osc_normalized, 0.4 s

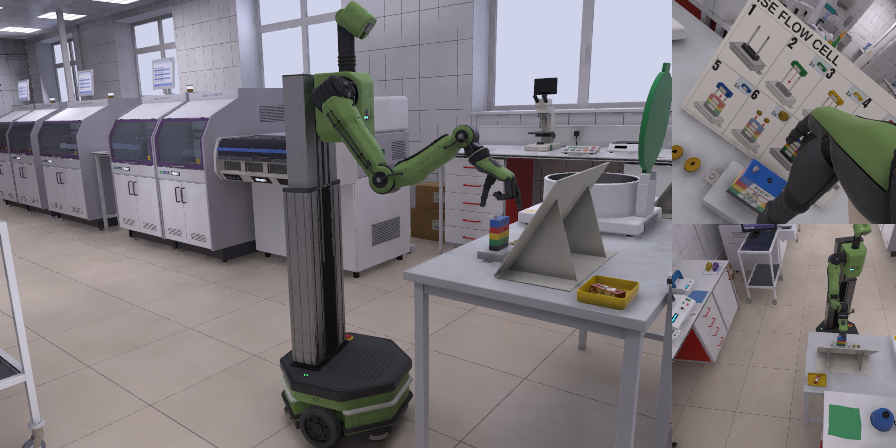R 634 -212 156, 0 0 -100, 98 -18 0, 64, tips 15 -6 124, 16 101 125, 6 44 86, -11 41 86. Base. Camera 925 -1802 456, -45 87 -22, 89 46 -4

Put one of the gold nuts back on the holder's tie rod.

[0.000, 0.000, 0.000, 0.000, 0.000, 0.000, -0.49, 0.000, 0.000, 0.000, 0.000, 0.000, 0.000, 0.000, 0.000, 0.000, 0.003, 0.009, -0.046, 0.000, 0.000, 0.000]
